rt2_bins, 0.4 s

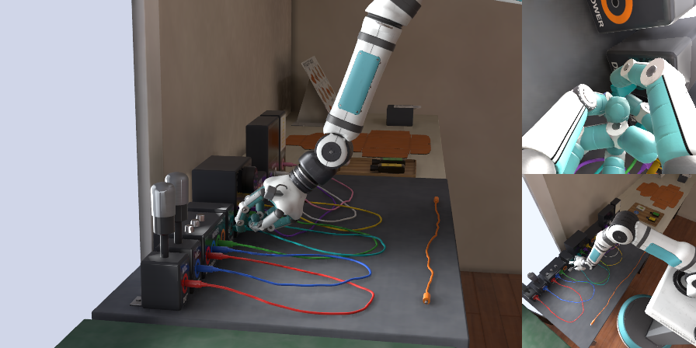R 745 110 34, 71 3 -71, 23 -95 19, 19, tips 0 14 126, 18 -9 144, 10 19 143, 15 -10 104, 22 8 81. Base. Camera 406 1730 519, 18 -96 -21, -98 -19 0

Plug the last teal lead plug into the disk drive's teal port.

0 125 128 128 127 131 128 207 128 128 128 128 128 128 128 128 128 128 128 128 128 128 128 128 128 128
